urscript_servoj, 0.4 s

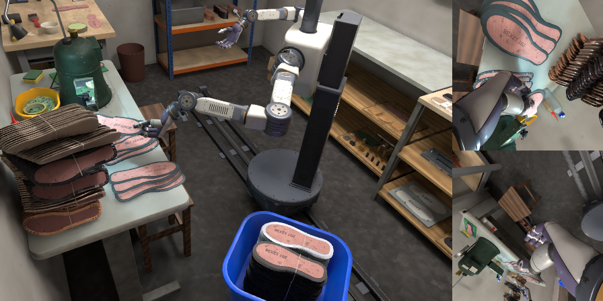R joints 78 69 -80 114 -77 39 -31, 561 -160 917, 44 90 1, 13 -5 -99, 47, tips 15 16 125, 21 78 125, 4 78 125, -13 78 122, -28 80 109. L joints 108 108 -106 99 -126 46 32, 456 742 914, 86 51 1, 5 -10 99, 0, tips 15 -39 125, 21 -54 126, 4 -53 124, -13 -49 122, -28 -51 109. Torso joints 538. Base. Camera -236 1547 1706, 29 -70 -65, -90 -43 6
servoj([1.3674, 1.2037, -1.3995, 1.9945, -1.3457, 0.6748, -0.5432]) # right
rq_move(130) # right
set_thumb([0.015, 0.016, 0.125]) # right
set_index([0.021, 0.078, 0.125]) # right
set_middle([0.004, 0.078, 0.125]) # right
set_ring([-0.013, 0.078, 0.122]) # right
set_little([-0.028, 0.080, 0.109]) # right
servoj([1.8809, 1.8895, -1.8493, 1.7366, -2.2070, 0.7997, 0.5559]) # left
rq_move(255) # left
set_thumb([0.015, -0.039, 0.125]) # left
set_index([0.021, -0.054, 0.126]) # left
set_middle([0.004, -0.053, 0.124]) # left
set_ring([-0.013, -0.049, 0.122]) # left
set_little([-0.028, -0.051, 0.109]) # left
set_torso([0.538])
set_base([0.000, 0.000, 0.0000])

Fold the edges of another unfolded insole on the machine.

servoj([1.3681, 1.2026, -1.3989, 1.9934, -1.3446, 0.6758, -0.5437]) # right
servoj([1.8823, 1.8720, -1.8525, 1.7072, -2.1939, 0.7879, 0.5425]) # left
set_thumb([0.015, -0.053, 0.120]) # left
set_index([0.021, -0.046, 0.123]) # left
set_middle([0.004, -0.052, 0.124]) # left
set_ring([-0.012, -0.047, 0.121]) # left
